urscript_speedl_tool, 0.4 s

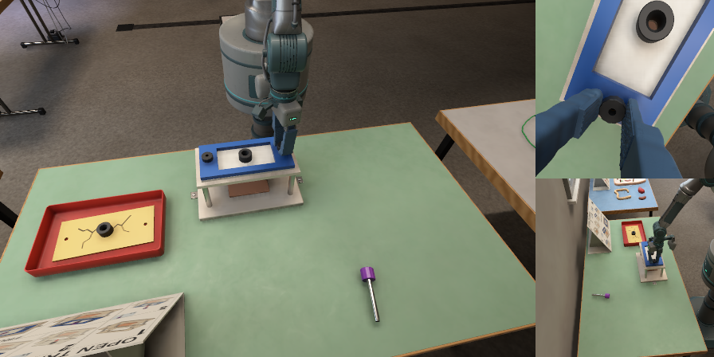R 39 535 570, -1 100 0, -34 0 94, 28. Base. Camera 695, 1 77 64, 100 -1 0

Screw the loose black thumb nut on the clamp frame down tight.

speedl(in_tool([-0.026, -0.011, 0.001, -0.01, 0.01, 2.09]), a=5)
rq_move(255)
set_base([0.000, 0.000, 0.000])
